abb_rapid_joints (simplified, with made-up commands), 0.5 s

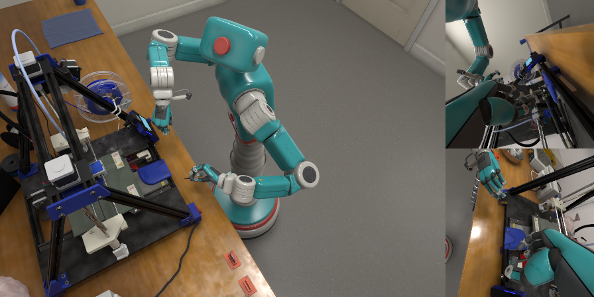R joints 120 10 -82 92 -79 79 -151, 311 79 179, -15 -17 -97, 52 82 -23, 5, tips 11 20 72, 11 42 73, 4 28 48, -7 27 43, -14 25 39. L joints -33 43 51 133 -56 50 63, 284 226 107, 90 -17 -39, 5 95 -31, 0, tips 10 -27 82, 15 -36 80, 1 -33 80, -7 -26 44, -14 -26 40. Torso joints 235. Camera 339 696 921, -17 -55 -82, -95 31 -1
T_ROB_R: MoveAbsJ [119.5,9.6,-81.6,91.8,-78.7,78.6,-150.9], v10, fine, tool0;
T_ROB_R: g_MoveTo 5.5;
T_ROB_R: Set_thumb [11.2,19.9,72.2];
T_ROB_R: Set_index [11.3,42.1,73.4];
T_ROB_R: Set_middle [4.3,28.5,48.5];
T_ROB_R: Set_ring [-6.5,26.5,42.9];
T_ROB_R: Set_little [-13.7,25.4,38.9];
T_ROB_L: MoveAbsJ [-33.4,42.7,50.8,132.9,-55.7,50.4,62.9], v10, fine, tool0;
T_ROB_L: g_MoveTo 0.0;
T_ROB_L: Set_thumb [10.5,-27.2,82.5];
T_ROB_L: Set_index [14.6,-35.7,80.0];
T_ROB_L: Set_middle [1.3,-33.3,79.5];
T_ROB_L: Set_ring [-6.8,-26.3,43.8];
T_ROB_L: Set_little [-13.8,-25.7,39.7];
Set_torso [234.9];

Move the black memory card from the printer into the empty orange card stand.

T_ROB_R: MoveAbsJ [119.4,10.0,-81.6,92.2,-78.7,78.7,-151.1], v10, fine, tool0;
T_ROB_R: g_MoveTo 5.6;
T_ROB_R: Set_thumb [11.1,19.8,72.2];
T_ROB_R: Set_index [11.5,41.5,72.9];
T_ROB_R: Set_middle [4.3,28.6,47.8];
T_ROB_R: Set_ring [-6.6,26.5,42.7];
T_ROB_R: Set_little [-13.8,24.9,38.7];
T_ROB_L: MoveAbsJ [-49.2,38.5,71.7,130.7,-68.7,43.5,87.9], v300, fine, tool0;
T_ROB_L: Set_thumb [9.5,-38.3,77.9];
T_ROB_L: Set_index [13.9,-30.4,77.6];
T_ROB_L: Set_middle [2.8,-27.7,76.3];
T_ROB_L: Set_little [-13.4,-25.8,39.8];
